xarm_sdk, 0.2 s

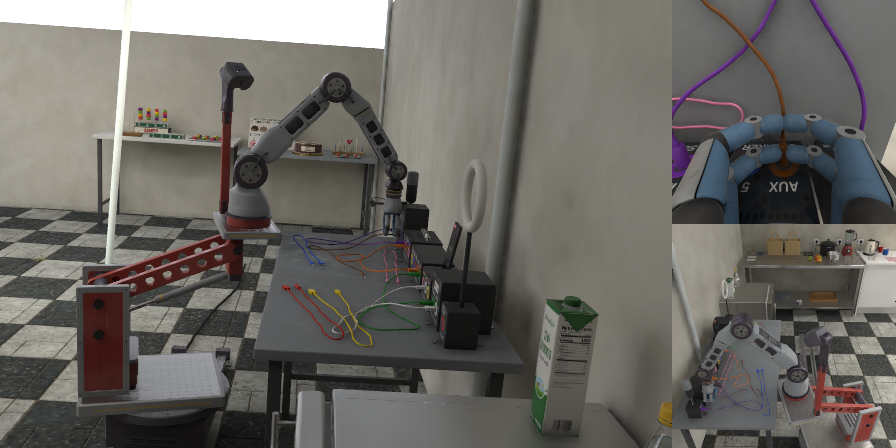R 815 -93 845, 0 0 -100, 25 97 0, 0, tips 19 -6 131, 18 6 132, -18 9 130, -18 -10 132. Base. Camera -95 -2401 1420, 28 94 -21, 96 -27 7
arm.set_servo_cartesian([815.1, -93.0, 845.2, -179.7, 0.0, 165.4])
arm.set_gripper_position(0)
arm.move_thumb(18.6, -6.1, 131.4)
arm.move_index(18.4, 5.7, 131.5)
arm.move_middle(-18.4, 9.4, 130.0)
arm.move_ring(-18.4, -10.5, 131.7)
base.move(0.0, 0.0, 0.0)

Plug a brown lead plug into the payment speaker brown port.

arm.set_servo_cartesian([824.1, -95.9, 845.6, -179.8, 0.2, 165.2])
arm.move_thumb(18.6, 19.9, 105.3)
arm.move_index(18.4, -30.8, 90.9)
arm.move_middle(-18.4, -25.9, 94.6)
arm.move_ring(-18.4, 26.3, 93.1)
base.move(0.0, -0.1, 0.0)
